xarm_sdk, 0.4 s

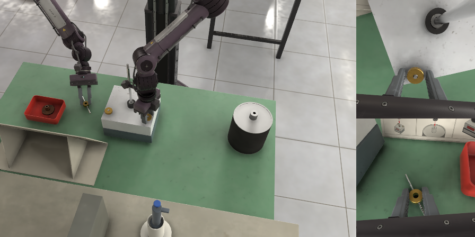R 447 -225 778, 73 23 -64, 29 -96 -1, 23. L 551 80 893, -1 0 -100, -94 33 1, 38. Base. Camera 1376 309 2025, -59 -8 -80, -18 98 4
right.set_servo_cartesian([447.4, -225.1, 777.7, -179.4, -50.2, 16.5])
right.set_gripper_position(179)
left.set_servo_cartesian([550.9, 79.9, 893.5, 179.7, -0.4, -109.2])
left.set_gripper_position(292)
base.move(0.0, 0.0, 0.0)

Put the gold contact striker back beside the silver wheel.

right.set_servo_cartesian([450.4, -217.7, 823.7, -179.9, -50.5, 18.4])
right.set_gripper_position(0)
left.set_servo_cartesian([550.8, 80.1, 939.4, 179.7, -0.4, -109.2])
base.move(-0.1, -0.1, 0.0)
